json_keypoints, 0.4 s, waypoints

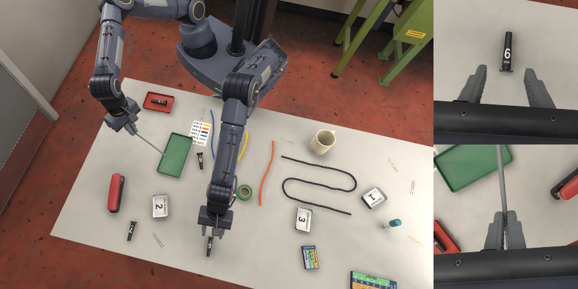R 594 -16 209, 0 20 -98, 100 1 0, 5. L 678 418 74, 37 20 -91, 47 -88 0, 49. Base. Camera 811 476 1117, -36 -22 -90, -61 79 5
{"right": {"points": [593.9, -39.3, 327.0, 581.4, -15.6, 209.3, 606.1, -15.4, 209.4]}, "left": {"points": [633.6, 393.8, 182.6, 694.5, 387.4, 73.7, 661.6, 448.3, 73.8]}, "base": [0.0, 0.0, 0.000]}

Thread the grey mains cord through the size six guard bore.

{"right": {"points": [594.1, -39.2, 326.8, 584.0, -15.6, 209.2, 604.0, -15.4, 209.2]}, "left": {"points": [649.6, 399.9, 140.2, 707.6, 399.1, 31.4, 680.8, 448.8, 31.4]}, "base": [0.2, 0.0, 0.000]}
